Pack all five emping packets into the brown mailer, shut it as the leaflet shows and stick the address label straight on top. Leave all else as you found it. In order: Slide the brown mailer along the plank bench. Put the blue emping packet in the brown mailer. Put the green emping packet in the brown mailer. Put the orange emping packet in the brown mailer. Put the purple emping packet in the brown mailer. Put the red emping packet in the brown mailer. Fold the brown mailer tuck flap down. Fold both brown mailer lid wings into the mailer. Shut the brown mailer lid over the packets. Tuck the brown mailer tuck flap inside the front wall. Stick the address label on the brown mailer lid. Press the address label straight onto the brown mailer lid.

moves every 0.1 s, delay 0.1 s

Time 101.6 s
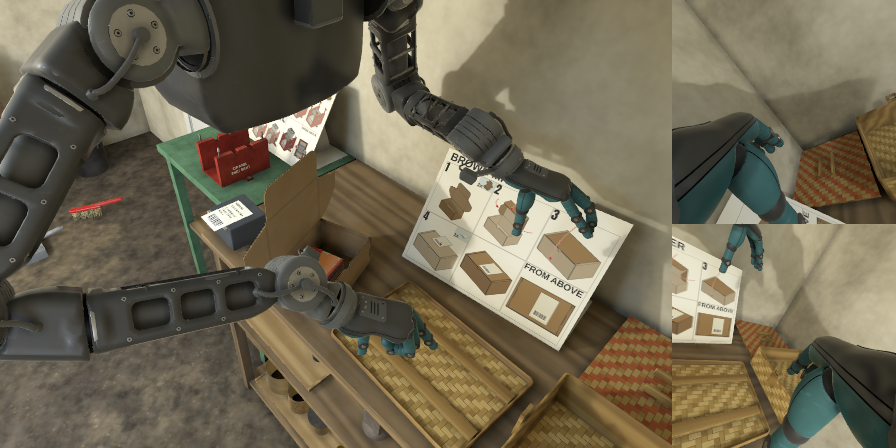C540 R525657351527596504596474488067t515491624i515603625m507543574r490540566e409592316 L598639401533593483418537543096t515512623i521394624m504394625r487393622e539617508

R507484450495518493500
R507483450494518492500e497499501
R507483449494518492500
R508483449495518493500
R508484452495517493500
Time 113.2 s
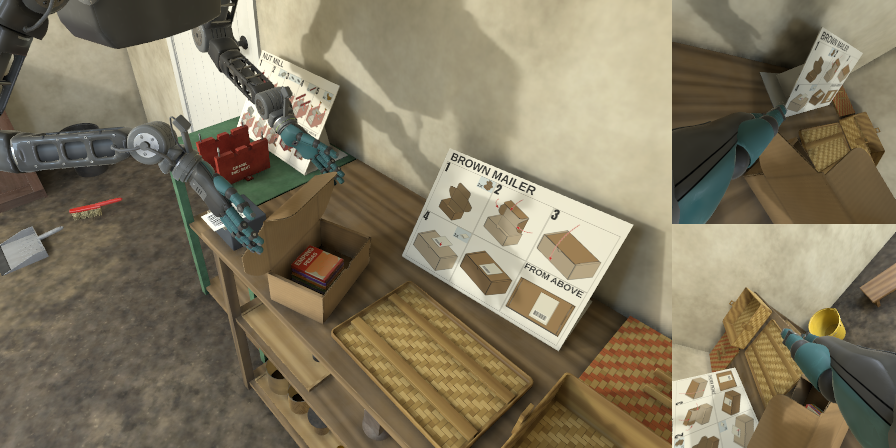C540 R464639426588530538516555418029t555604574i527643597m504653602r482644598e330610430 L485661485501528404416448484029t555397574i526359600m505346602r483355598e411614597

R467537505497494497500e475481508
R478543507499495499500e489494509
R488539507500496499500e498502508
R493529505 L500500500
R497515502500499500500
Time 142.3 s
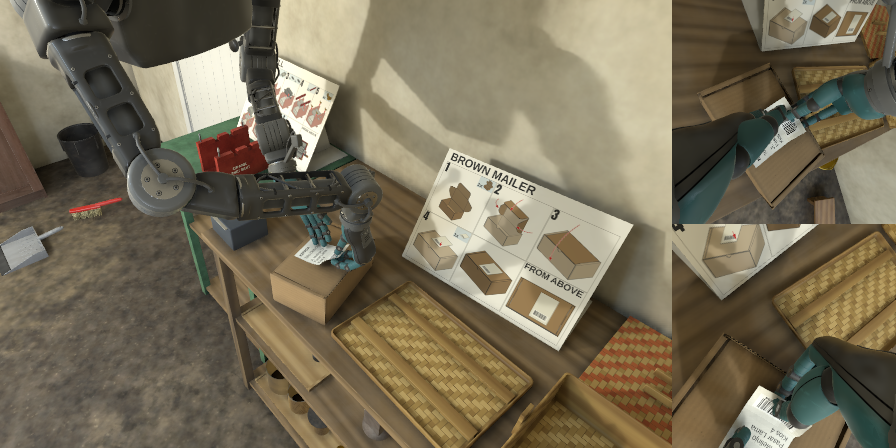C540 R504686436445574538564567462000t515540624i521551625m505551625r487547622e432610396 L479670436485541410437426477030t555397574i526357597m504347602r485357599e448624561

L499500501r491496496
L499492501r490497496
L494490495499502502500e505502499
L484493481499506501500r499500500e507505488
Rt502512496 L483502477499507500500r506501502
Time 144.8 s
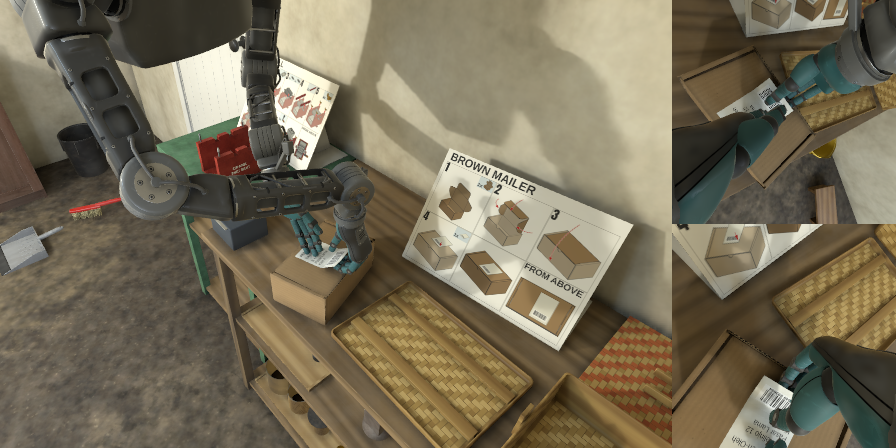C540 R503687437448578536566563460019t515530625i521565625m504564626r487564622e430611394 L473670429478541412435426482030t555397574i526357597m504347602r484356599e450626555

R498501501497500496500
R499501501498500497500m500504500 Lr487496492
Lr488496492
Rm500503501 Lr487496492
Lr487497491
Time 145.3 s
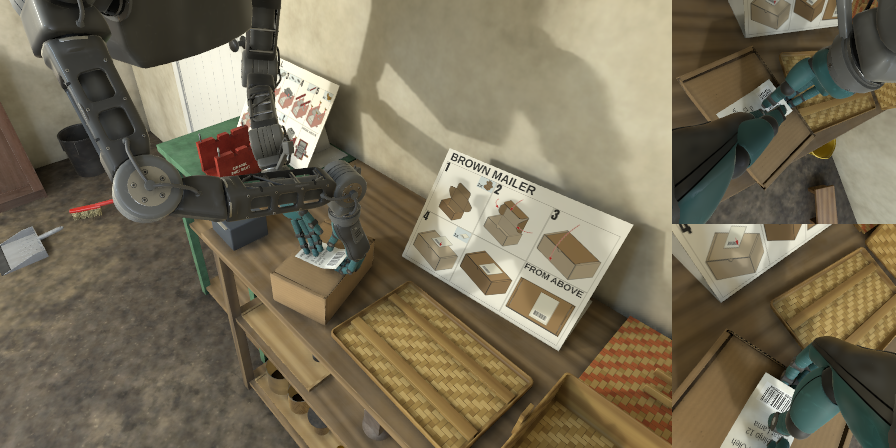C540 R502688438453582534570558458025t515527625i521567625m504567624r487567622e427611394 L473670429478541412434427482030t555397574i526357597m504347602r483356599e450626556

R500501500500500500500
R503499498 Lr488500495
R508496495501500501500m500503501 Lr488498494
R514494491501500502500m500504501
R516493490
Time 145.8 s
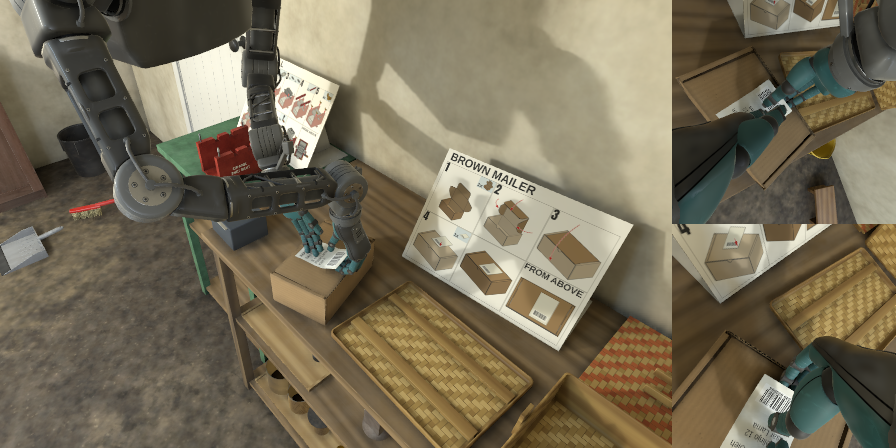C540 R504687437453581534570558458025t515527625i521567625m504566625r487567622e428611394 L473670429478541412434427482030t555397574i526357597m504347602r483356596e450626556

R516492491m500499500
R518490489499500498500 Lr488497496
R519490489m500497500
R517489490499500498500 Lr488497497
R512491493499500498500
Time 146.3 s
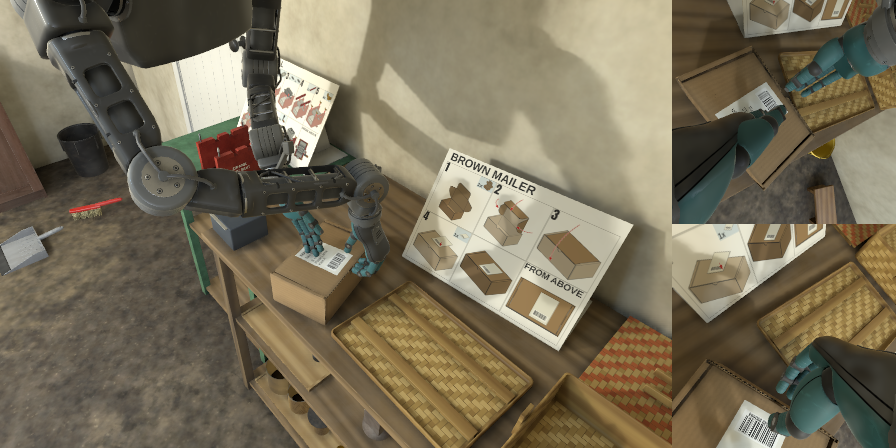C540 R513682431453582533570558457025t515527625i521567625m504568625r487567622e435608394 L473670429478541411434427482030t555397574i526357597m504347602r482356595e450626556

Lr489497497
hold
Lr489498497
Lr489498497
Lr489498497
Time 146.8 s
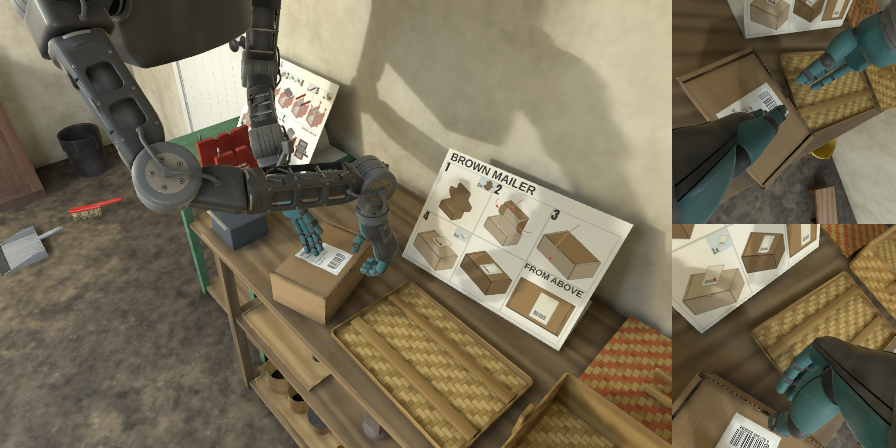C540 R516680429454583533571556457025t515527625i521567625m504567626r487567622e436606394 L473670429478541412434427482030t555397574i526357597m504347602r482356597e450626556

hold
R499501501 Lr489497495
hold
hold
hold
R498492492500502501500t500489500i500511500m500511500r500511500 L498498502
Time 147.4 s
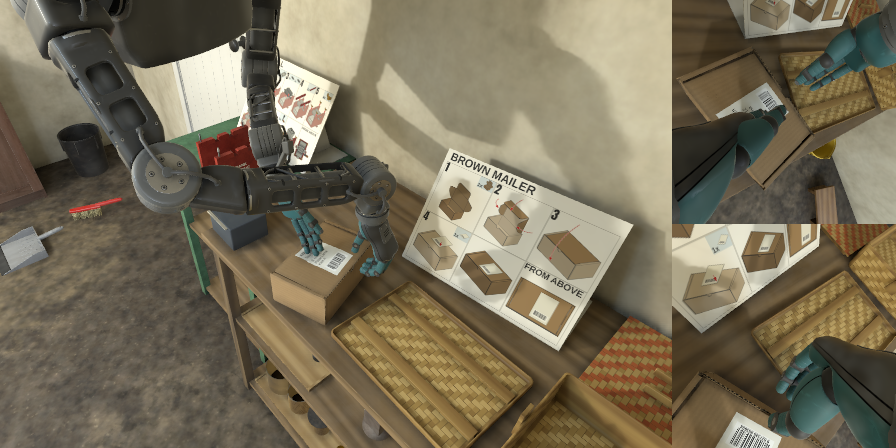C540 R516680429454583533571556457025t515527625i521567625m504567626r487567622e436607394 L473670429478541412434427482030t555397574i526357597m504347602r482356598e450626555

R497481482500504502500t500478500i500523500m500521500r500519501 L501490501e514501504
R497470470500505502500i500520500e495487478 L516491491r492497495e530505496
R498464464501506503500t500487499m500512499r500513500 L531498482r503500501e533507484
R497460459501507503500r500506499 L524508484r508502504
R496462463501507504500m500502500 L508515494r509503505
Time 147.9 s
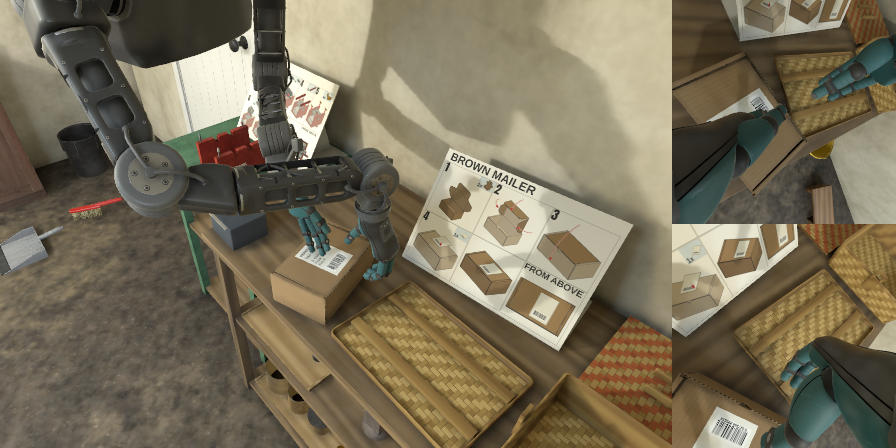C540 R515669418454581536566558452067t515506625i521588625m504587625r487587622e434602386 L480667425478540411436425482030t555397574i526357597m504347602r473352593e459627553

R496470471501505503500 L500513501r506502503
R498478478500504502500 L500507501r501501501
R498489488 L500497500
R500496496 L502489499r496499498
L515490491r498500499
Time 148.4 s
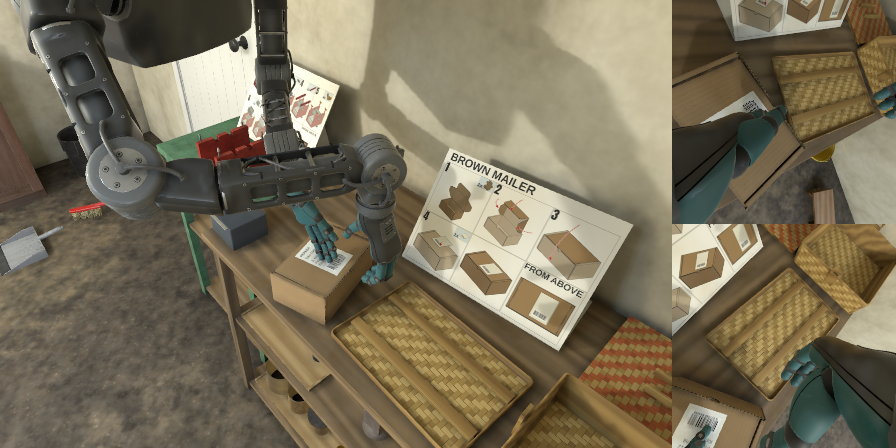C540 R514655404455579541559561447070t515504624i521589625m504589625r487590622e431597379 L482670424478541412436426481030t555397574i526357597m504347602r484355598e460628550

L527497483499501500500e529503485
L522507486e533502489
L509515496e519500497
L500514501e505500500
L499506500r499501501
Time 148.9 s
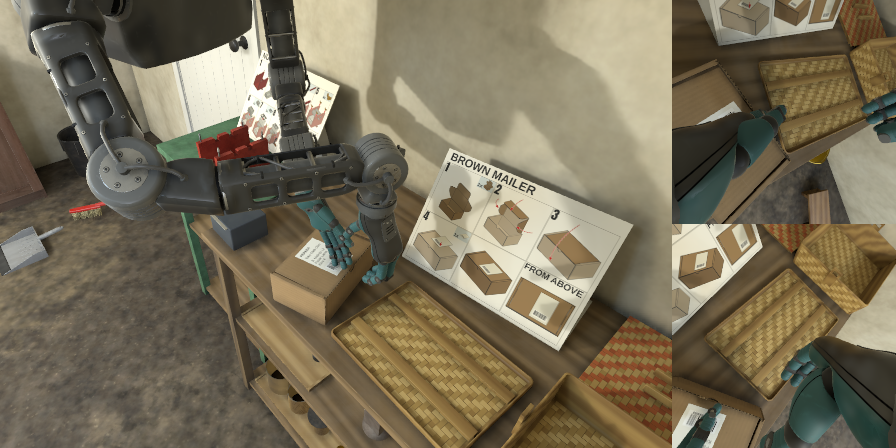C540 R514655404455579541559561447070t515504624i521589625m504589625r487590622e431597379 L490670419477540411436425483030t555397574i526357597m504347602r483355597e470629546

R500500500 L499496500r497501502
L501488502499500501500r496500501
L510488513498496501500r497499499
L518496524499493500500r499499498
L513508520500494500500
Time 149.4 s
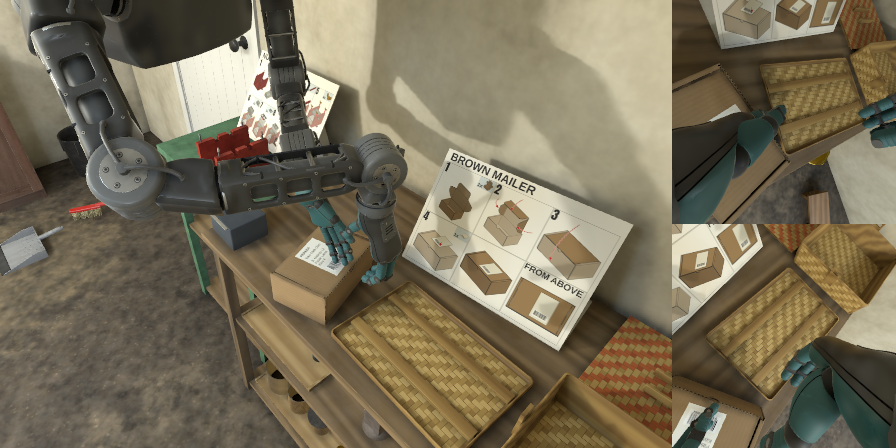C540 R514655404455579541559561447070t515504624i521589625m504589625r487590622e431597379 L492668421479540411436425481030t555397574i526357597m504347602r482356599e469629548

L505515507r501499499
L501512499
hold
L500496501r497500500
L497488502r496499499
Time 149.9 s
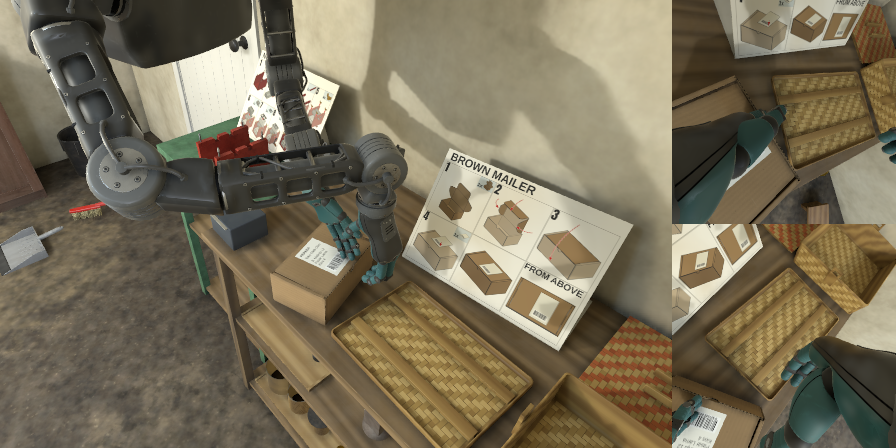C540 R514655404455579541559561447070t515504624i521589625m504589625r487590622e431597379 L496671425485541410437426477030t555397574i526357597m504347602r486357599e467628551

L484487509r497499499
L472495516r499499499
L477508513
L492515505r501500500
L500512500
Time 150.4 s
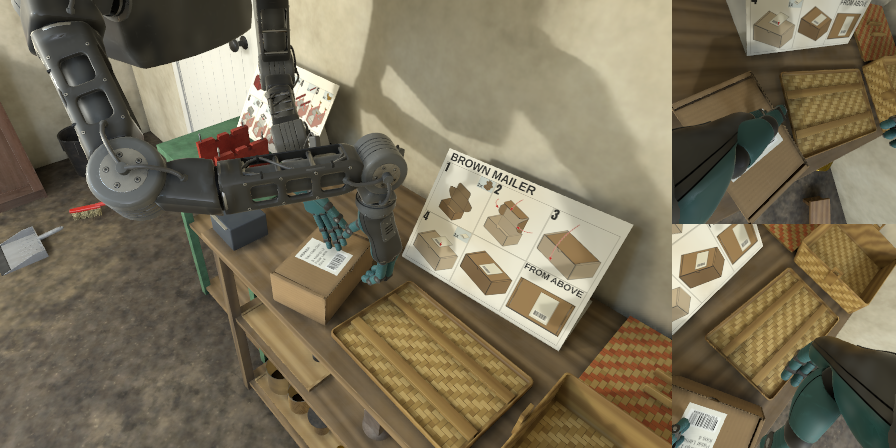C540 R513655404454579541559561447070t515504624i521589625m504589625r487590622e431597379 L487669431484541410438425477030t555397574i526357597m504347602r482355597e461627557

L500506500
L500496500r496499498
L498487501r496498498
L484487510r497499499e494495514
L471495518r499500500e486492521
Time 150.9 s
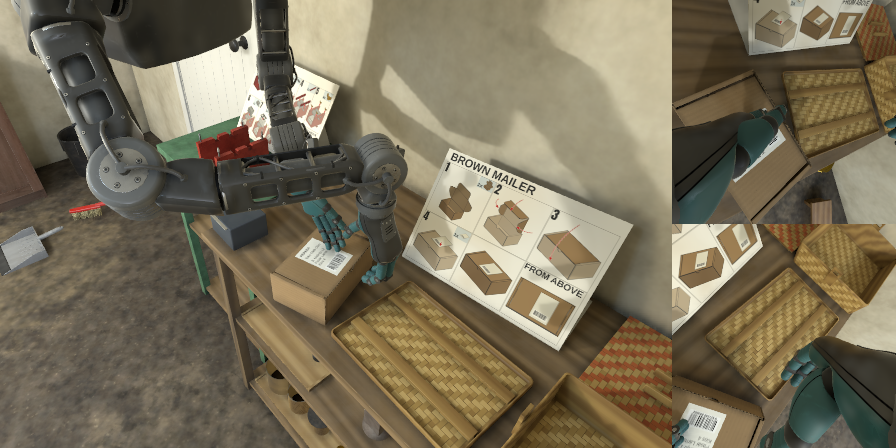C540 R514655404454579541559561447070t515504624i521589625m504589625r487590622e431597379 L487669431484541410437426477030t555397574i526357597m504347602r483356598e460627557

L476508515
L491515504r501500500
L500512499
L501505500r499500500
L500494501
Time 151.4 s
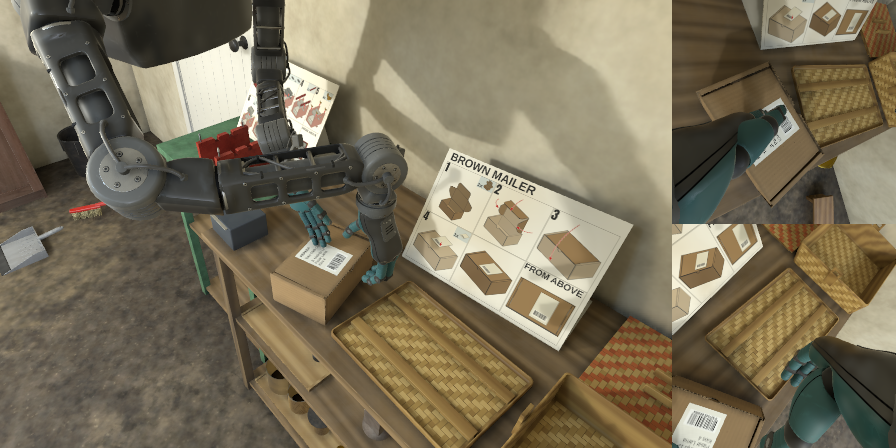C540 R514655404455579541559561447070t515504624i521589625m504589625r487590622e431597379 L479670436484541410437426477030t555397574i526357597m504347602r486356599e455625562

L502480501
L507465504498499500500r497499499e503498506
L512455508499497500500r499499499e504498507
L516453512500495500500e503498507
L519457514500495500500
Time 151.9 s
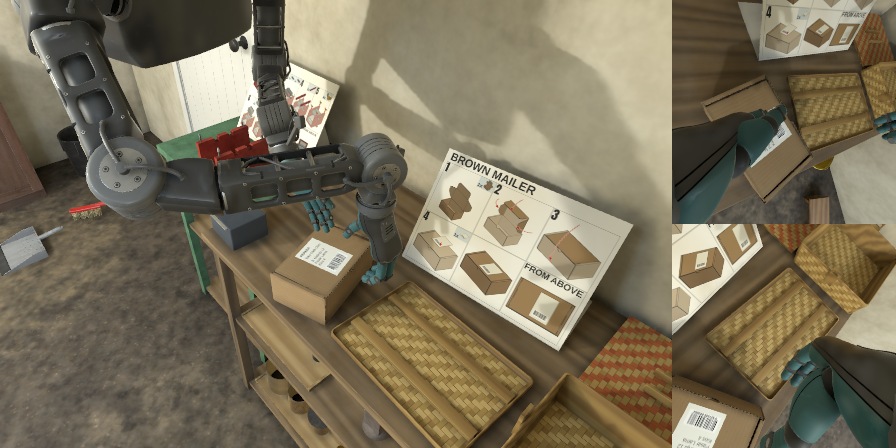C540 R514655404455579541559561447070t515504624i521589625m504589625r487590622e431597379 L482657438486540409438425476030t555397574i526357597m504347602r482355597e456624564

L517466512499496500500
L512475508499497500500
L506487504
L502496501500499500500
hold
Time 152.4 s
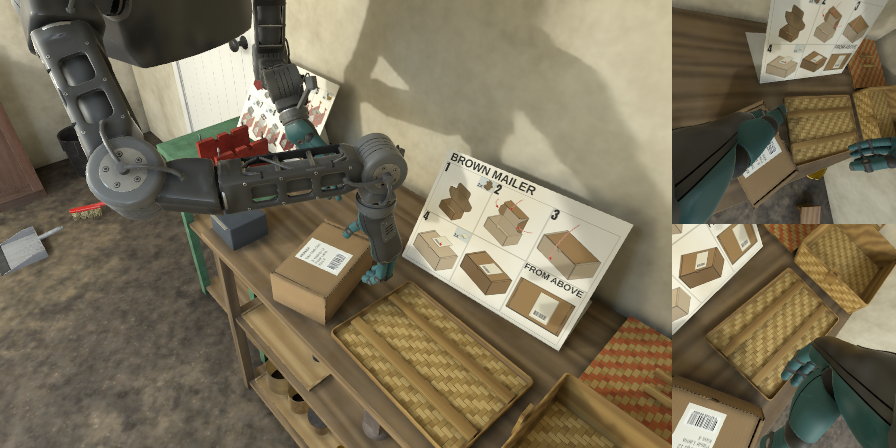C540 R514655404455579541559561447070t515504624i521589625m504589625r487590622e431597379 L489641443492540409440425473030t555397574i526357597m504347602r482355597e456623566

hold
L500500500
hold
L500500501
R501500500
hold
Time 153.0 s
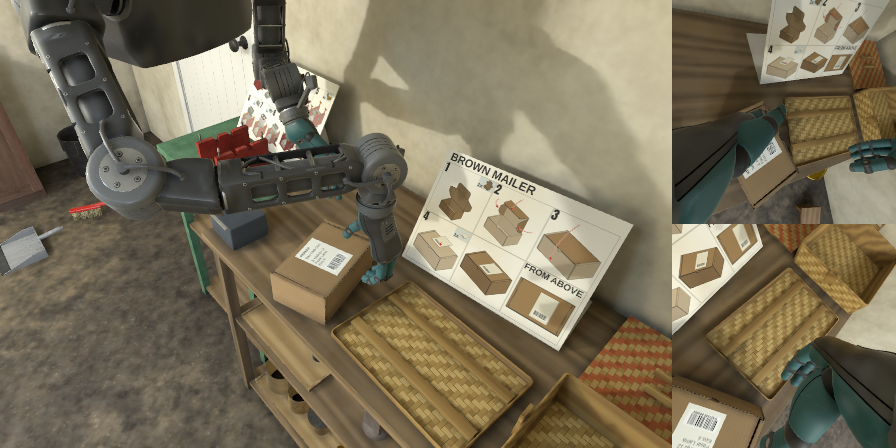C540 R514655404455579541559561447070t515504624i521589625m504589625r487590622e431597379 L489641443493540409440425472030t555397574i526357597m504347602r482355597e456623566

hold
hold
hold
hold
hold
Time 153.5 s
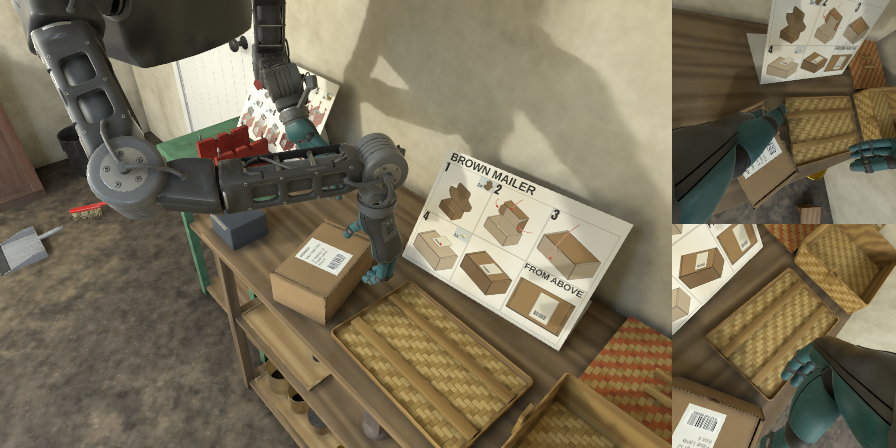C540 R514655404455579541559561447070t515504624i521589625m504589625r487590622e431597379 L489641443493540409440425472030t555397574i526357597m504347602r482355597e456623566

hold
hold
hold
hold
hold
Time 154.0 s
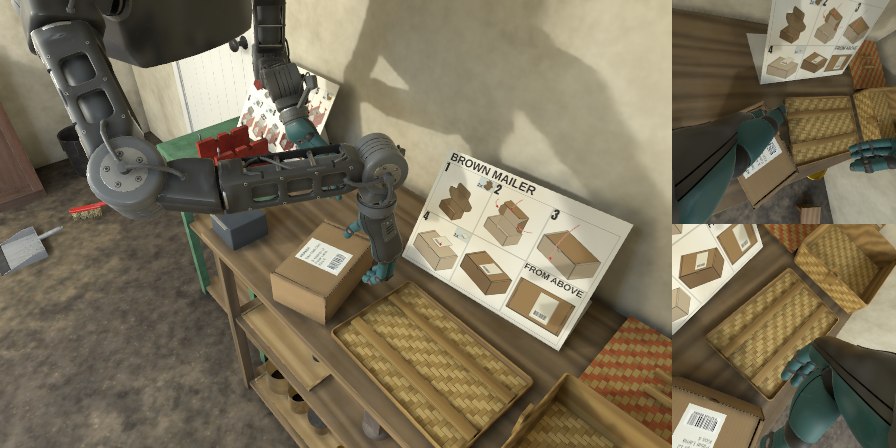C540 R514655404455579541559561447070t515504624i521589625m504589625r487590622e431597379 L489641443493540409440425472030t555397574i526357597m504347602r482355597e456623566

done
